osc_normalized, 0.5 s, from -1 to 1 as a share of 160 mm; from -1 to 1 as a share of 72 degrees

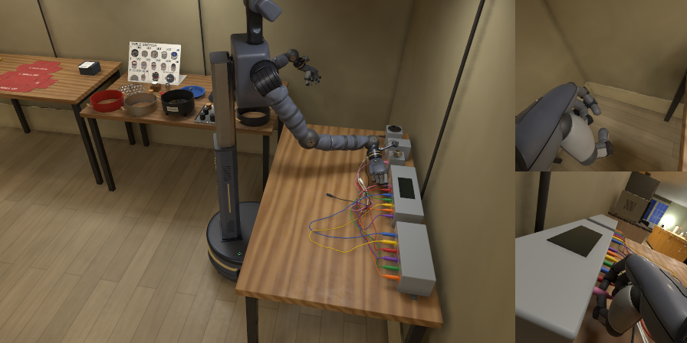R 580 -450 882, 19 -44 -88, -31 -88 37, 0, tips 16 37 106, 18 56 108, 7 45 63, -10 43 56, -22 42 51. L 441 350 1024, 14 -31 -94, -91 -42 0, 12, tips 17 -27 107, 17 -66 108, 6 -44 74, -10 -40 66, -21 -39 60. Base. Camera -183 -1757 2032, 11 79 -60, 99 -14 -1

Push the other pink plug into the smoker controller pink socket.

[0.012, 0.005, 0.004, 0.000, 0.000, 0.000, 1.00, -0.032, -0.156, 0.108, -0.040, 0.145, 0.117, 0.000, 0.000, 0.000, 0.000, 0.000, 0.000, 0.000, 0.000, 0.000, 0.000, 0.000, 0.000, 0.000, 0.000, 0.000, 0.74, 0.000, 0.000, 0.000, 0.000, 0.000, 0.000, 0.000, 0.000, 0.000, 0.000, 0.000, 0.000, 0.000, 0.000, 0.000, 0.000, 0.000, 0.000]
